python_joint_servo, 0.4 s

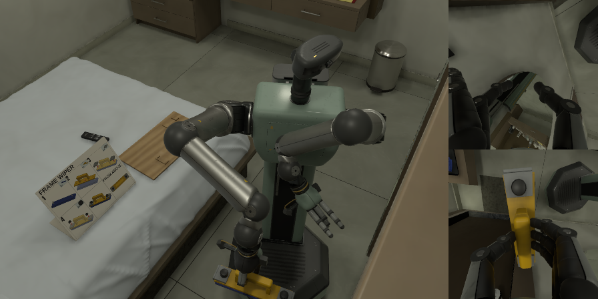R joints 122 20 -119 92 -72 30 -8, 562 -118 495, -1 -1 -100, -97 23 1, 20, tips 0 -20 145, 23 18 146, 0 18 147, -23 18 146. L joints 133 -13 -109 136 -76 28 -102, 312 113 461, 24 55 -80, -76 -40 -51, 36, tips 0 28 145, 23 -101 131, 0 -26 146, -23 -102 129. Torso joints 741. Base. Camera 1149 -59 1648, -68 -13 -72, -15 99 -3
right.servo_j([2.132, 0.341, -2.078, 1.604, -1.262, 0.517, -0.133])
right.gripper.move(0.020)
right.move_thumb(0.000, -0.020, 0.145)
right.move_index(0.023, 0.018, 0.146)
right.move_middle(0.000, 0.018, 0.147)
right.move_ring(-0.023, 0.018, 0.146)
left.servo_j([2.324, -0.222, -1.902, 2.371, -1.328, 0.492, -1.781])
left.gripper.move(0.036)
left.move_thumb(0.000, 0.028, 0.145)
left.move_index(0.023, -0.101, 0.131)
left.move_middle(0.000, -0.026, 0.146)
left.move_ring(-0.023, -0.102, 0.129)
torso.move(0.741)
base.move(0.000, 0.000, 0.000)

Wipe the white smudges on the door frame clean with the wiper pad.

right.servo_j([2.138, 0.345, -2.074, 1.612, -1.262, 0.514, -0.132])
right.gripper.move(0.005)
right.move_thumb(0.000, 0.004, 0.134)
right.move_index(0.023, 0.005, 0.141)
right.move_middle(0.000, 0.004, 0.141)
right.move_ring(-0.023, 0.003, 0.141)
left.move_index(0.023, -0.103, 0.128)
base.move(0.000, 0.000, -0.001)
